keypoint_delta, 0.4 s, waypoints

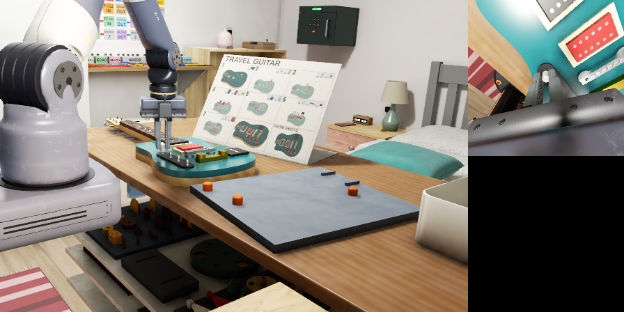R -171 286 1144, 0 100 1, 96 0 29, 12. Base. Camera 354, 1 26 97, 100 -4 0

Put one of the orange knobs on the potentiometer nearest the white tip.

R501504501477499492519500505 B500500500
